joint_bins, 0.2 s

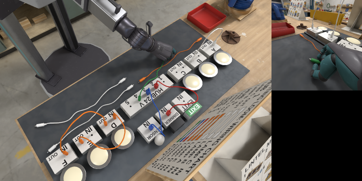R joints 6 68 124 51 -44 -31, 708 69 1, -5 53 -85, 99 10 1, 8, tips 18 29 104, 18 67 105, 7 36 87, -8 32 78, -18 32 70. Torso joints 685. Base. Camera 880 -593 769, -23 43 -87, 88 48 1

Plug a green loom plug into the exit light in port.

128 127 129 128 129 127 21 128 128 128 128 128 128 128 128 128 128 128 128 128 128 128 128 128 128 128
